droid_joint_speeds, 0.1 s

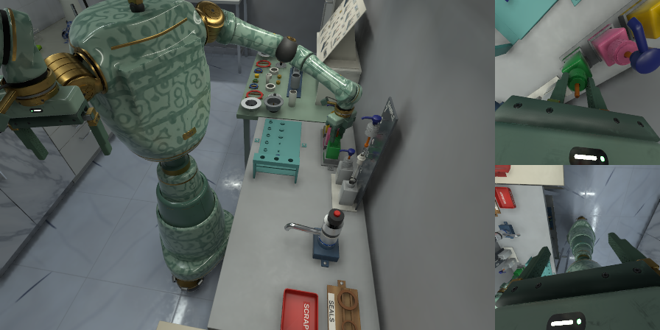R joints 158 78 -118 124 -118 147 -144, 278 -361 522, 0 0 -100, -72 -69 -1, 110. L joints 56 50 -63 62 98 -91 -164, 503 450 126, 1 0 -100, 34 94 1, 33. Torso joints 457. Base. Camera 782 -453 880, -44 53 -72, 78 63 -1

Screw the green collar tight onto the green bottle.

[0.00, 0.00, 0.00, 0.00, 0.00, 0.00, 0.00, 0.00, 0.00, -0.01, 0.00, -0.01, -0.01, 0.01, -0.03, 0.61, 0.000, 0.000, 0.000, 0.00]
